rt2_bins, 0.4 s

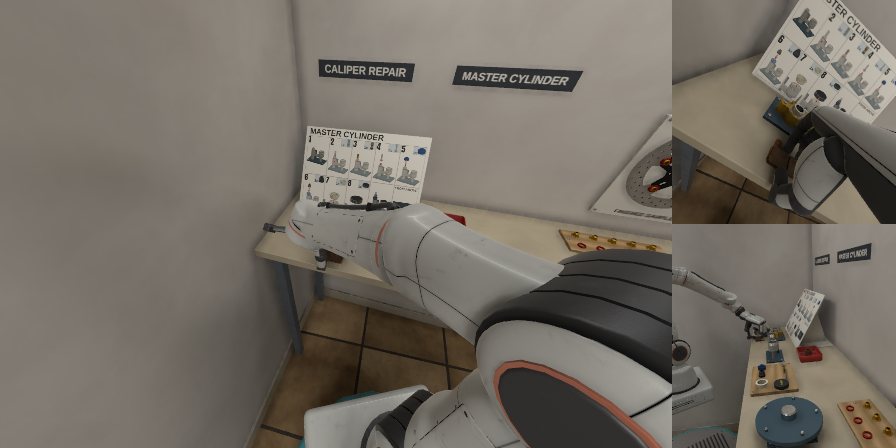R 528 71 -2, 3 -2 -100, 88 -48 4, 16, tips 24 40 154, 24 92 156, 9 62 101, -14 57 90, -30 56 82. Camera 24 141 561, 75 -14 -65, -18 -98 0

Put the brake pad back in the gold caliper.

0 127 128 129 128 128 128 253 128 129 129 128 127 129 128 128 124 128 129 124 128 129 125
